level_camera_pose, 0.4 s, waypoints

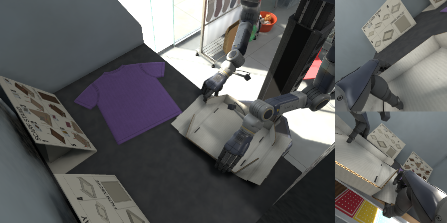R 159 975 746, -32 89 -32, -64 -45 -62, 30, tips 17 16 108, 16 77 108, 6 44 74, -10 40 66, -21 39 59. L 197 949 437, -16 97 -19, 66 25 71, 96, tips 14 13 123, 22 -106 124, 4 -106 125, -12 -107 122, -28 -103 103. Base. Camera 1738, -3 82 58, 100 4 0
R540744436468589468436455438030t500500500i500500500m500500500r500500500l500500500 L549737359484597481566525571096t500500500i500500500m500500500r500500500l500500500 B500500500

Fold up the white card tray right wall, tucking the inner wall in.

R537736436470588463444452432028t499502498 L550741360482596480565527571096t510500500l500499500
